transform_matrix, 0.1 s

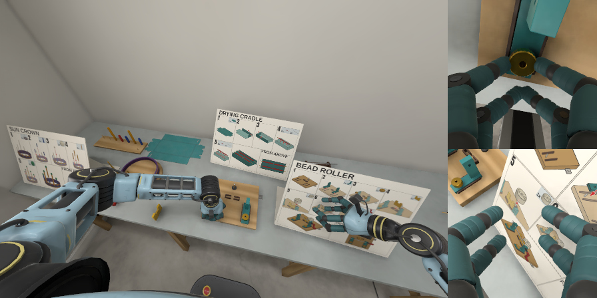R 419 -271 182, 48 57 -67, 76 -65 0, 38, tips 18 -27 131, 19 27 131, -19 27 131, -19 -27 131. L 376 115 41, 0 0 -100, 24 -97 0, 20, tips 18 18 130, 19 -18 131, -19 -5 130, -19 5 130. Base. Camera 131 16 733, 66 14 -74, 21 -98 0
right matrix: 0.432 0.764 0.480 0.419 0.509 -0.646 0.569 -0.271 0.745 -0.001 -0.667 0.182; gripper: 0.038; thumb: 0.018 -0.027 0.131; index: 0.019 0.027 0.131; middle: -0.019 0.027 0.131; ring: -0.019 -0.027 0.131
left matrix: 0.971 0.238 0.005 0.376 0.238 -0.971 -0.003 0.115 0.004 0.004 -1.000 0.041; gripper: 0.020; thumb: 0.018 0.018 0.130; index: 0.019 -0.018 0.131; middle: -0.019 -0.005 0.130; ring: -0.019 0.005 0.130
base: 0.000 0.000 0.000

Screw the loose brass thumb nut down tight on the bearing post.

right thumb: 0.019 -0.028 0.131; ring: -0.019 -0.026 0.131
left matrix: 1.000 0.013 0.003 0.375 0.013 -1.000 -0.003 0.119 0.003 0.003 -1.000 0.043; gripper: 0.005; thumb: 0.018 -0.007 0.118; index: 0.019 0.020 0.107; middle: -0.019 0.028 0.104; ring: -0.019 -0.029 0.103
